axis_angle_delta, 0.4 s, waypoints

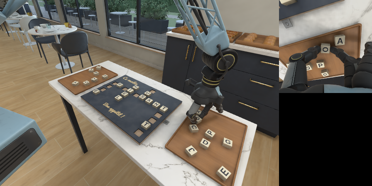R 569 -495 36, 0 -1 -100, 79 -61 0, 27, tips 0 -27 176, 30 121 160, 0 24 178, -30 119 162. Camera 58 -404 485, 76 29 -58, 36 -93 1

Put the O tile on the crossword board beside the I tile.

position: 0.7 2.9 3.2; rotation: 0.00 -0.08 1.00 1.0; gripper: 1.2; thumb: 0.0 0.1 0.0; index: 0.0 -0.7 0.6; middle: 0.0 -0.3 -0.1; ring: 0.0 0.1 -0.1
